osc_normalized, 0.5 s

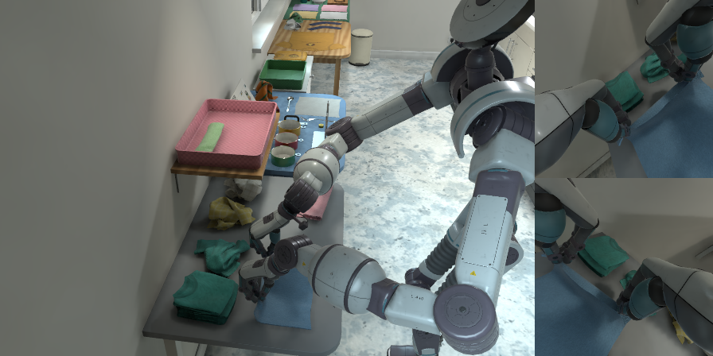R 644 185 842, 0 -1 -100, 98 18 0, 0, tips 20 47 154, 30 59 153, 6 61 155. L 639 356 838, -1 1 -100, -99 17 1, 0, tips 21 -46 154, 30 -63 155, 6 -62 154. Base. Camera 456 1285 1892, 13 -82 -56, -99 -15 -1

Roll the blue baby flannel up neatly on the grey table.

[0.112, -0.002, -0.189, -0.003, -0.031, 0.001, 1.00, 0.000, 0.000, 0.000, 0.000, 0.000, 0.000, 0.000, 0.000, 0.000, 0.112, 0.000, -0.186, -0.001, -0.034, -0.002, 1.00, 0.000, 0.000, 0.000, 0.000, 0.000, 0.000, 0.000, 0.000, 0.000, 0.000, 0.000, 0.000]
